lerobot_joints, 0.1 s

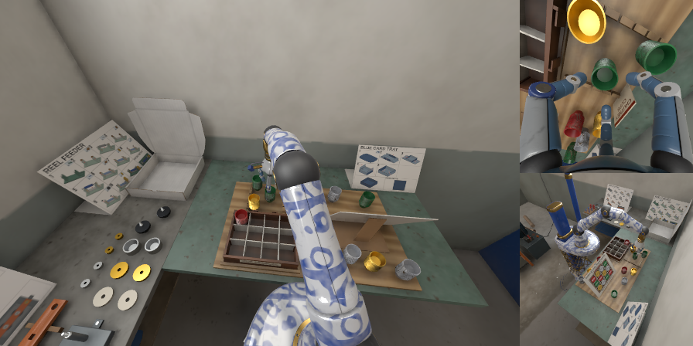R joints -25 47 -17 69 14 66 16, 614 156 949, 0 0 -100, 99 -14 0, 65, tips 0 -41 147, 35 20 147, -35 20 147. Torso joints 537. Base. Camera 23 158 1566, 73 6 -68, 8 -100 0
{"j1.pos": -25.3, "j2.pos": 47.0, "j3.pos": -17.3, "j4.pos": 69.2, "j5.pos": 14.0, "j6.pos": 65.9, "j7.pos": 15.6, "grip.pos": 46, "thumb_x.pos": 0.0, "thumb_y.pos": -40.7, "thumb_z.pos": 146.8, "index_x.pos": 35.1, "index_y.pos": 20.4, "index_z.pos": 146.9, "middle_x.pos": -35.3, "middle_y.pos": 20.2, "middle_z.pos": 146.6, "t1.pos": 536.7, "forward.pos": 0.0, "left.pos": 0.0, "turn_left.pos": 0.0}

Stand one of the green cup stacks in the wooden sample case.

{"j1.pos": -25.4, "j2.pos": 47.0, "j3.pos": -17.3, "j4.pos": 69.8, "j5.pos": 14.0, "j6.pos": 65.3, "j7.pos": 15.6, "grip.pos": 46, "thumb_x.pos": 0.0, "thumb_y.pos": -40.9, "thumb_z.pos": 147.0, "index_x.pos": 35.4, "index_y.pos": 20.5, "index_z.pos": 147.0, "middle_x.pos": -35.1, "middle_y.pos": 20.1, "middle_z.pos": 146.8, "t1.pos": 536.7, "forward.pos": 0.0, "left.pos": 0.1, "turn_left.pos": 0.0}
